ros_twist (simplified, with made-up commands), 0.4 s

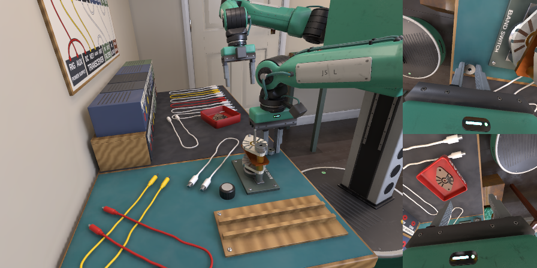R 494 -197 138, 7 26 -96, -96 29 1, 80. L 570 65 19, -1 1 -100, 96 -29 -1, 23. Base. Camera 956 490 359, -35 -82 -46, -90 43 -7

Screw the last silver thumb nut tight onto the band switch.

right_twist: {linear: {x: 0.000, y: 0.000, z: 0.000}, angular: {x: 0.00, y: 0.00, z: 0.00}}
right_gripper: {position: 0.080}
left_twist: {linear: {x: 0.002, y: -0.002, z: 0.113}, angular: {x: 0.00, y: 0.00, z: 0.00}}
left_gripper: {position: 0.014}
cmd_vel: {linear: {x: 0.000, y: 0.000}, angular: {z: 0.000}}
